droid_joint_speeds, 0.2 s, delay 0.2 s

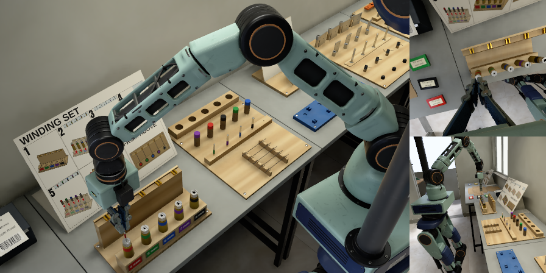R joints -48 47 20 83 -18 53 64, 304 507 174, 0 0 -100, 18 -98 0, 3. Torso joints 428. Base. Camera -303 677 1049, 60 -39 -70, -54 -84 1

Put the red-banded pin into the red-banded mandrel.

[-0.01, 0.03, -0.01, -0.01, -0.01, -0.02, 0.00, 1.00, 0.000, 0.000, 0.000, 0.00]
